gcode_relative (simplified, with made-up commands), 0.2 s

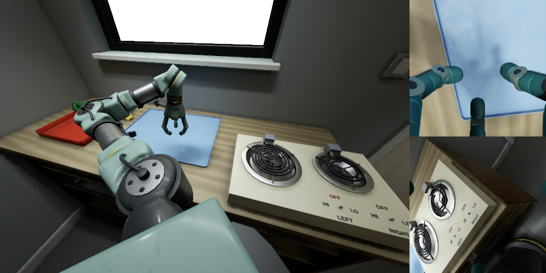R 642 -242 1310, 45 50 -74, -49 -55 -67, 142, tips 0 -82 146, 71 41 146, -71 41 146. L 162 597 1136, -9 10 -99, 32 94 6, 45, tips 0 37 147, 24 -14 147, -24 -14 147. Base. Head 64 40. Camera 61 78 1527, 33 69 -64, 90 -44 0

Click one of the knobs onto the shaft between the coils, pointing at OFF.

T1 G91 G1 X-0.3 Y0.0 Z0.1
T2 G91 G1 X-42.0 Y33.8 Z-5.1 A-1.1 B-1.2 C6.0 S34.1
T2 M100 (thumb) 0.0 -4.4 0.0
T2 M100 (index) -3.7 2.1 -1.0
T2 M100 (middle) 4.3 2.7 -1.0
